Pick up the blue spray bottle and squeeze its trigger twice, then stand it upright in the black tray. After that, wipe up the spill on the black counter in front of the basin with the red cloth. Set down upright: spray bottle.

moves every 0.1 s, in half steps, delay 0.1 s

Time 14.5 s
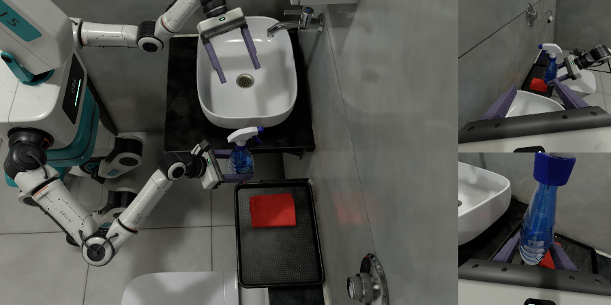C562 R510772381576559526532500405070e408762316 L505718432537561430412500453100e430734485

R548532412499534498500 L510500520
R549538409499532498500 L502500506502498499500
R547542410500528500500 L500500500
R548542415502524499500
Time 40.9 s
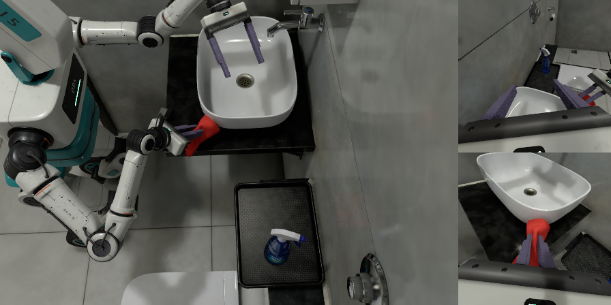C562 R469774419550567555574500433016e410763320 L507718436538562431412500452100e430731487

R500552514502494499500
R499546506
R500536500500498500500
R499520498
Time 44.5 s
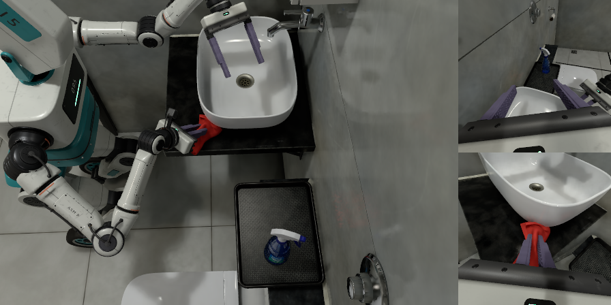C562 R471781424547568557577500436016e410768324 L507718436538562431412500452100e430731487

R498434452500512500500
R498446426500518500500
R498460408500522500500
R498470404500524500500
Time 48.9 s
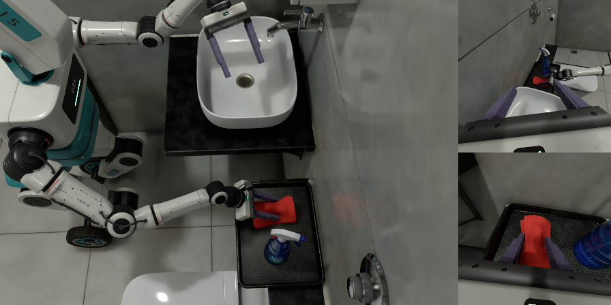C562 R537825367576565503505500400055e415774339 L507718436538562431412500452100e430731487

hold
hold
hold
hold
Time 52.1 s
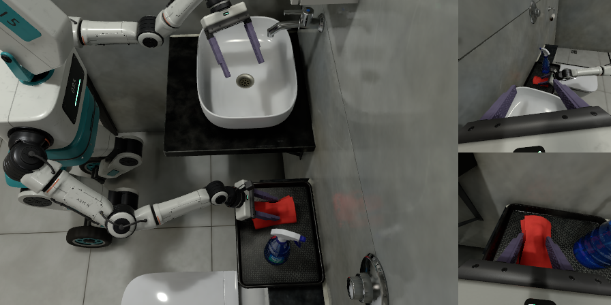C562 R537825367576565503504500400060e415774339 L507718436538562431412500452100e430731487

hold
hold
hold
hold
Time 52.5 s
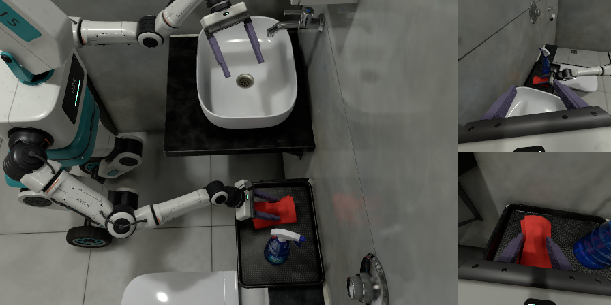C562 R537825367576565503504500400060e415774339 L507718436538562431412500452100e430731487

hold
hold
hold
hold
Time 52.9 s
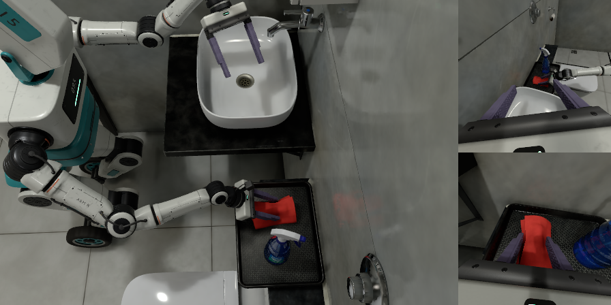C562 R537825367576565503504500400060e415774339 L507718436538562431412500452100e430731487

hold
hold
hold
hold
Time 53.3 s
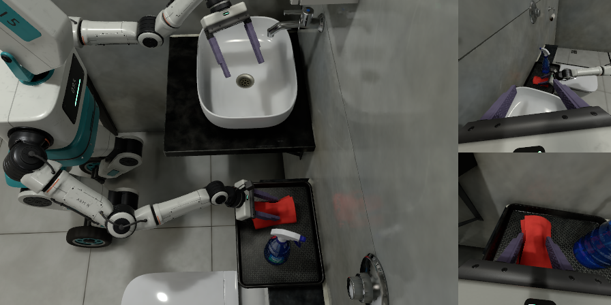C562 R537825367576565503504500400060e415774339 L507718436538562431412500452100e430731487

R500498500
R497484499
R492464498
R483440499
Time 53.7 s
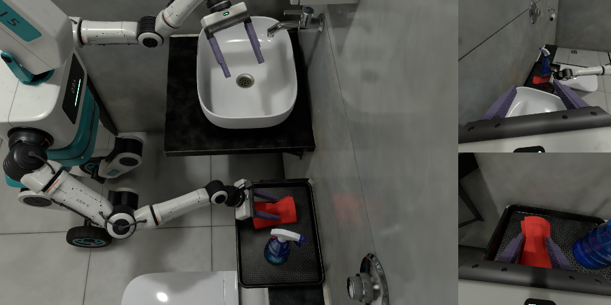C562 R536821367576565503504500400060e415773337 L507718436538562431412500452100e430731487

R473424498500498500500
R461416499500494500500
R450414499500490500500
R445418500500490500500
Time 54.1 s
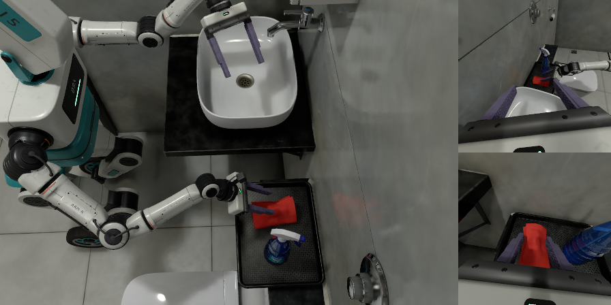C562 R527803367576565506508500400060e411770327 L507718436538562431412500452100e430731487

R448428500500490500500
R460446500501492502500
R471462499501494502500
R487480501
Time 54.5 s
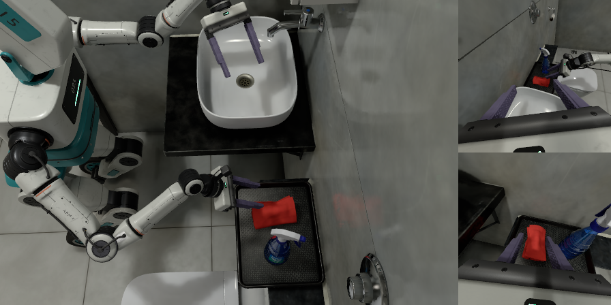C562 R519791367576565510514500401060e407767320 L507718436538562431412500452100e430731487

hold
R500500500
hold
hold
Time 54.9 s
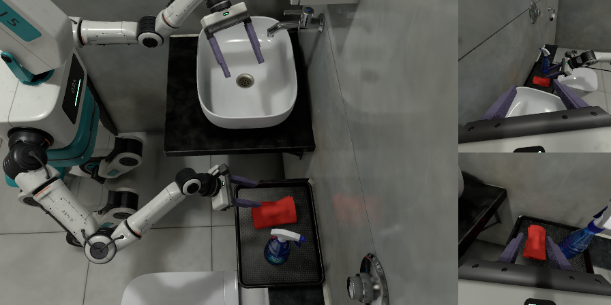C562 R518790367575565511515500401060e407766319 L507718436538562431412500452100e430731487

hold
hold
hold
hold
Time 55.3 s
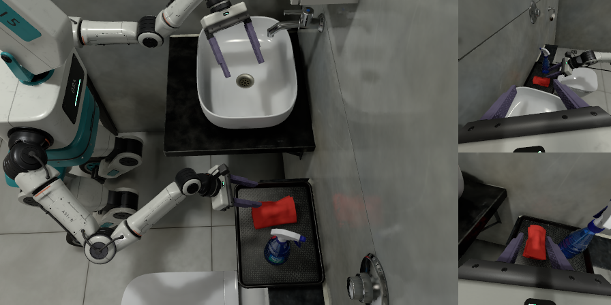C562 R518790367575565511515500401060e407766319 L507718436538562431412500452100e430731487

hold
hold
hold
hold
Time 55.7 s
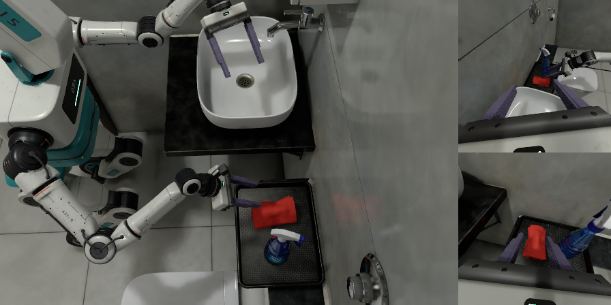C562 R518790367575565511515500401060e407766319 L507718436538562431412500452100e430731487

hold
hold
hold
hold
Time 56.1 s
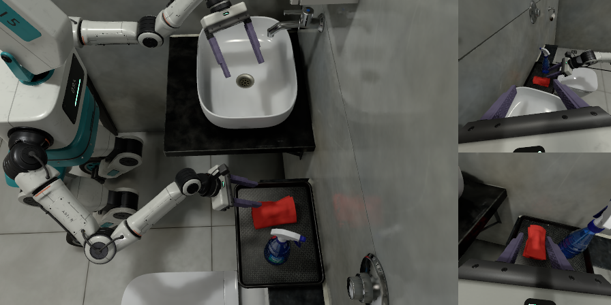C562 R518790367575565511515500401060e407766319 L507718436538562431412500452100e430731487

done
